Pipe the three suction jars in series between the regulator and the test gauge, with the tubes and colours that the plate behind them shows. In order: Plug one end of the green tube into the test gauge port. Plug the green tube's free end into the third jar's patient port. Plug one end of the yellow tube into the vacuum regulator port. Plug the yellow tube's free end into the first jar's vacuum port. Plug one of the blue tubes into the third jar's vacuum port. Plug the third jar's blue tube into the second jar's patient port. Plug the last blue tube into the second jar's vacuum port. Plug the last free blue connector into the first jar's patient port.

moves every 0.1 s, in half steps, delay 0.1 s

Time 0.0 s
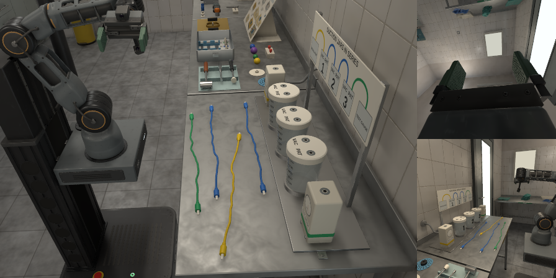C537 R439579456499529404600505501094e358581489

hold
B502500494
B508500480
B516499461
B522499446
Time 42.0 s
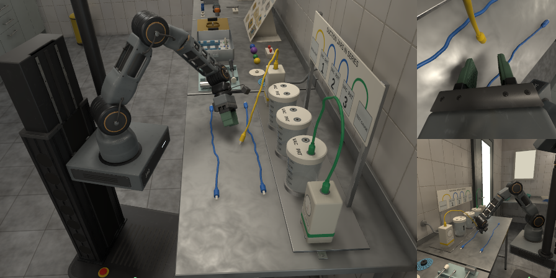C537 R513683511522573435459446426042e449588514

R527522473498498504500
R533526469498496504500
R533524471
R527520477498498502500
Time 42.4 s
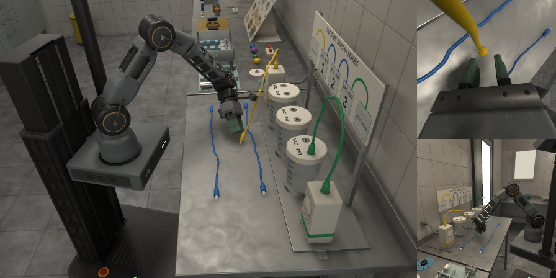C537 R519688505521572435462444426031e454591513

R518514485
R512510490
R506504496
hold
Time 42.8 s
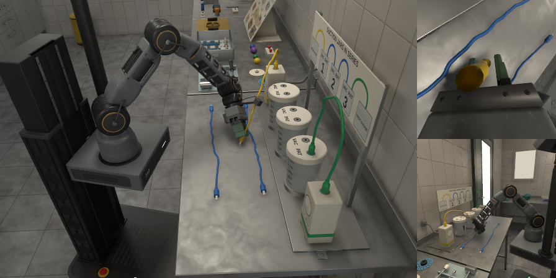C537 R522691502521572434463444426031e458594512

hold
hold
R500500500500500500469
hold
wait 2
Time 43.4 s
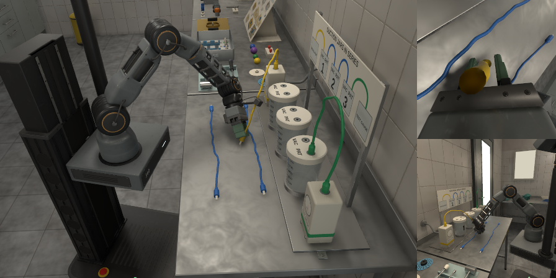C537 R522691502521572434463444426027e458594512

hold
hold
hold
hold
R500488500502500496500
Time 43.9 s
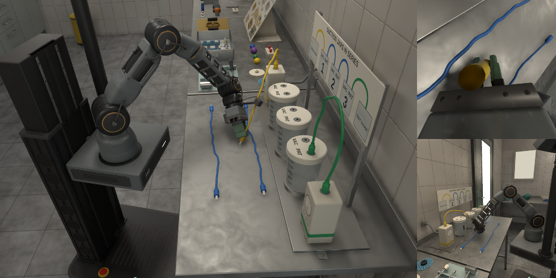C537 R522691502521572434463444426016e458594512

R502472502502500494500
R506450508504500490500
R514432516506498484500
R521416527511496480500
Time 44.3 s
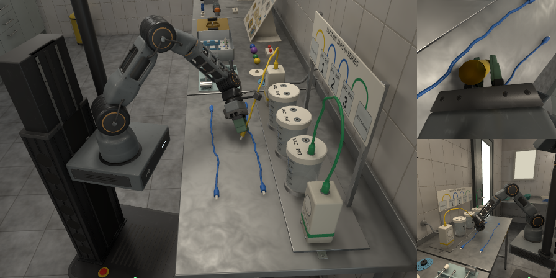C537 R524683503526572436459448425016e455591511

R529408535513494478500
R537406545517492478500
R541408553521492481500
R542412557522490483500
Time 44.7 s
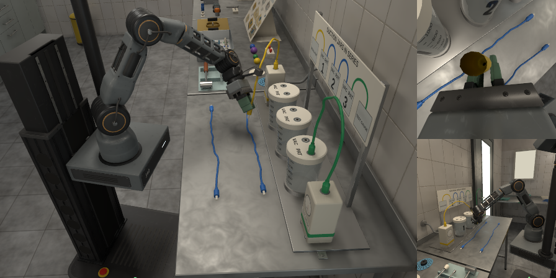C537 R530664512540573445456463418016e446584508

R546418559522488483500
R554424562522486485500
R560434562522486487500
R570454558520488489500
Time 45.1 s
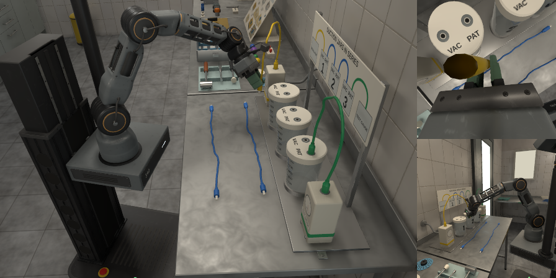C537 R543645526554576464461485409016e444583508

R577472550518490489500
R579492536516492492500
R571504522512494494500
R554512507508496496500
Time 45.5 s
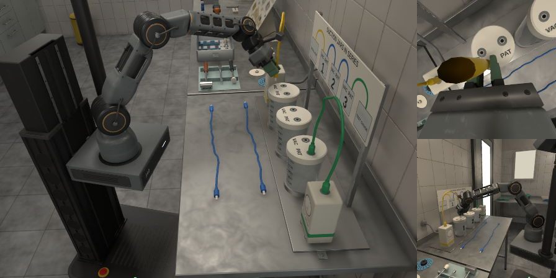C537 R557642534560576475466497406016e451588511

R534512499
R516506496502500498500
hold
hold
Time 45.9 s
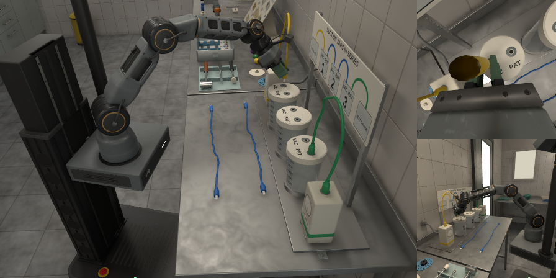C537 R564643534562576478467500406016e457592512

hold
R500508498492500506500
R498516498486500510500
R500520500488500506500
R500518500
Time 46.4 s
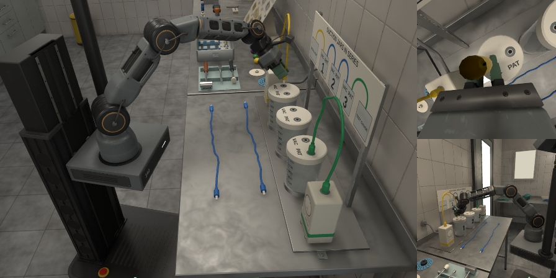C537 R564645534559577474467494406016e458594513

R500520500
R500520500
R498514500
hold
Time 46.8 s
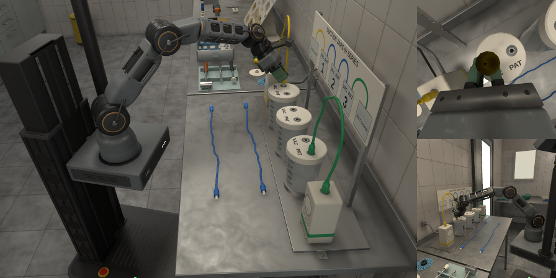C537 R564649534559576473467492406016e459595513

R498508498
hold
R500510498
R500520498500502504500
R500532500500504506500
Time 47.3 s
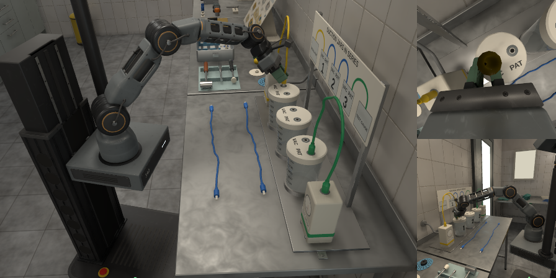C537 R564649534560576473467493406016e459595514

R500538500502512508500
R500546500502524508500
R500552500502532510500
R500554500502536512500
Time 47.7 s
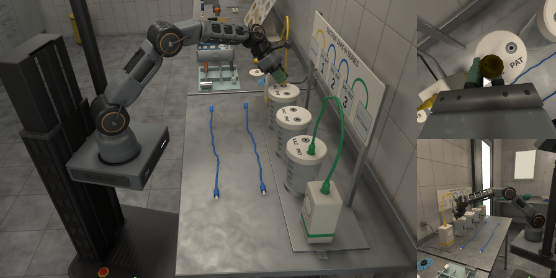C537 R564649534556576467456494410017e460597515

R502556500502534512500
R502556500502528510500
R502556500502502512500
R500558500502478512500
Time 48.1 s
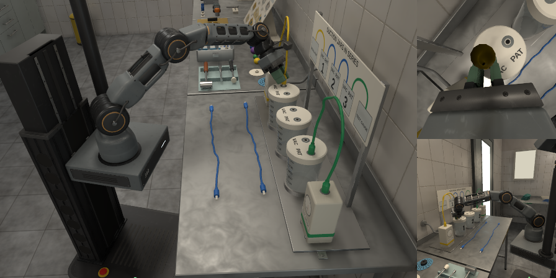C537 R564650534549576458440494420016e465604518

R500560500502464512500
R500558500500464512500
R500544500498476510500
R502528500498490508500
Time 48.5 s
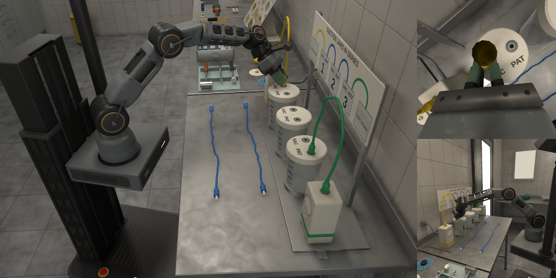C537 R564651534557576469458495410016e461598515

R502516500496496506500
R502506500
R502504500496498504500
R502502502496498502513
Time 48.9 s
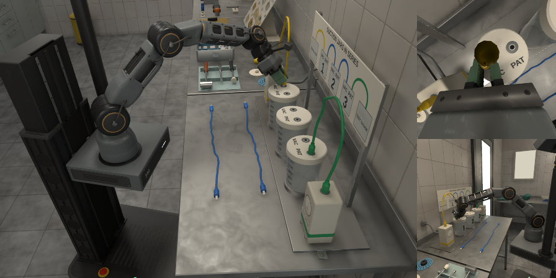C537 R564651534557577469459494409016e460597515

hold
hold
hold
hold
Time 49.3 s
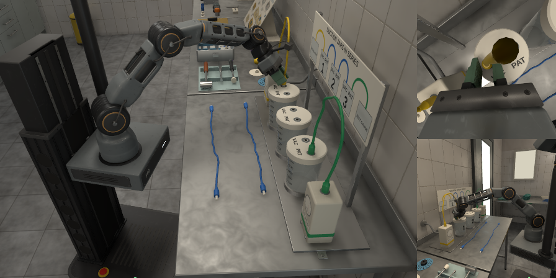C537 R564651534557576469460493409027e460597515

hold
hold
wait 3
R500500498
hold
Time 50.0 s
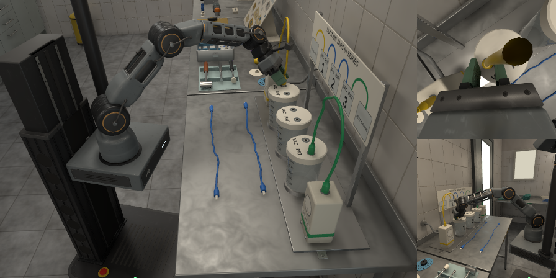C537 R564651534556576469460492409029e461597515

hold
hold
R500498498504500498500
R502494496508500496500
R504492494510500496500
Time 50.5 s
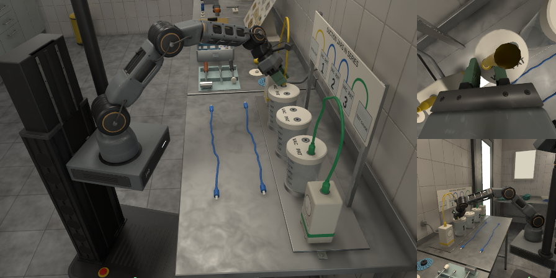C537 R564651534557576470460494409029e460597515

R504492496510500496500
R502494496
hold
hold
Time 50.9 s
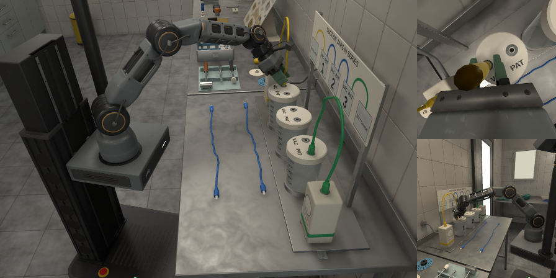C537 R565649533559577474460500408029e459595513

R500502500500500500472
hold
hold
hold
hold
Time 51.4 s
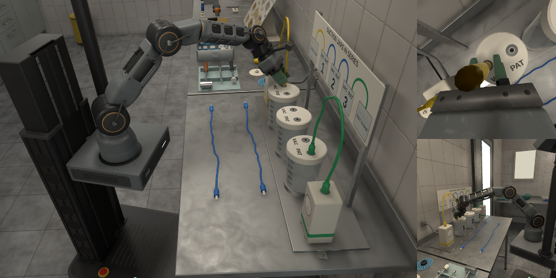C537 R565650533559577474460500408023e459595513

hold
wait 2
R500502498
R500516500500500502500
R500532500502502504500
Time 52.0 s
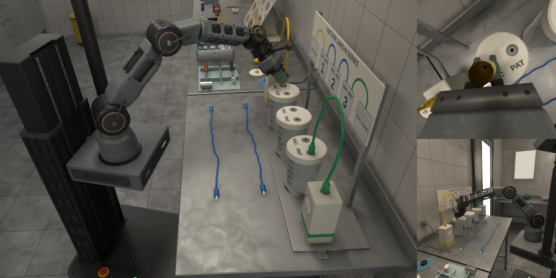C537 R565649533559577474460500408016e459595513

R500542500502512506500
R498550498502524508500
R498554498502532510500
R498556498502536510500
